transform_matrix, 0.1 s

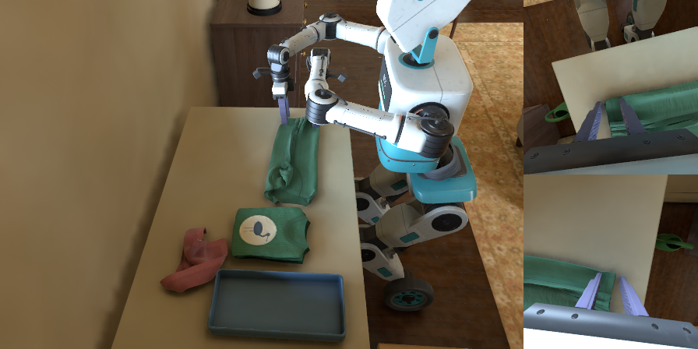R 461 -162 769, -9 8 -99, -9 -99 -7, 42. L 342 -148 771, 0 6 -100, 9 99 6, 42. Base. Camera 394 1130 1790, 9 -69 -72, -100 -9 -5
right matrix: 0.991 -0.093 -0.094 0.461 -0.085 -0.993 0.083 -0.162 -0.101 -0.074 -0.992 0.769; gripper: 0.042
left matrix: -0.996 0.093 0.001 0.342 0.093 0.994 0.059 -0.148 0.004 0.059 -0.998 0.771; gripper: 0.042
base: 0.000 0.000 0.000

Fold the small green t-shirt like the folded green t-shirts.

right matrix: 0.991 -0.093 -0.094 0.461 -0.085 -0.993 0.083 -0.162 -0.101 -0.074 -0.992 0.767
left matrix: -0.996 0.094 0.001 0.342 0.094 0.994 0.059 -0.148 0.004 0.059 -0.998 0.770
